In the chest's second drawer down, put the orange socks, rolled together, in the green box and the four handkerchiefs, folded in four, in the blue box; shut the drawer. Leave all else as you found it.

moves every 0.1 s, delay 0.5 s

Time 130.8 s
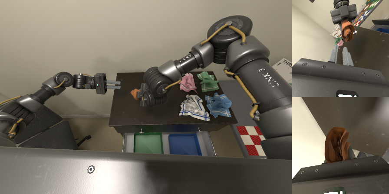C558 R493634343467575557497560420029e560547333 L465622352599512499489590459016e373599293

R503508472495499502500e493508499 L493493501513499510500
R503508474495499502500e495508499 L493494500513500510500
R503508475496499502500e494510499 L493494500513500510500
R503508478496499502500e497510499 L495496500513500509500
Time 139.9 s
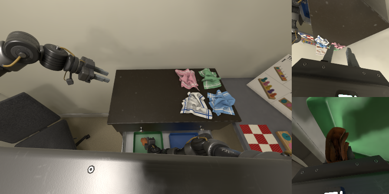C558 R505735303478579558497558419026e570637275 L453606352567571522469500595038e361568297

R500506500e500506500 L501506500
R500506500e499506500 L501506500
R500506500e499506500 L500506500
R500505500e500506500 L500506500
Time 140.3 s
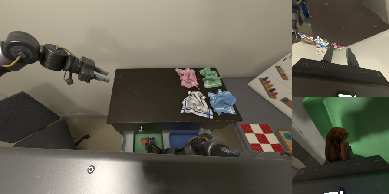C558 R505736303478579557497558419026e570637275 L453606351567571522469500595038e361568297

R500506500e500506500 L500506500
R500506499e500506500 L500505500
R500506500e500506500 L500505500
R500505500e500506500 L500505500
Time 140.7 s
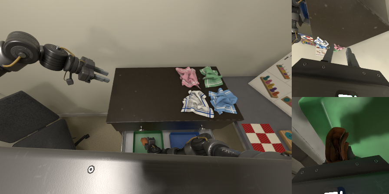C558 R505736303478579557497558419026e569637275 L453606352567571522469500595038e361567297

R500505500e500505500 L500505499
R501505500e500505500 L500505500
R500505500e500505500 L500505500
R500505500e500505500 L501505500
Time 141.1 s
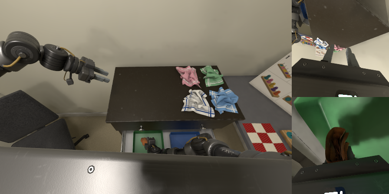C558 R505736303478579557497558419026e569637275 L453606352567571522469500595038e361568297

R500505500e500505500 L501505500
R500504500e500505500 L500505500
R500504500e500505500 L500504500
R500504500e500504500 L500504499
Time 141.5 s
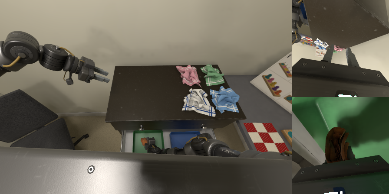C558 R505736303478579557497558419026e570637275 L453606352567571522469500595038e361567297

R501504500e500504500 L500504499
R501504500e500504500 L500504500
R500503500e500504499 L500504500
R500503500e500503499 L500503500
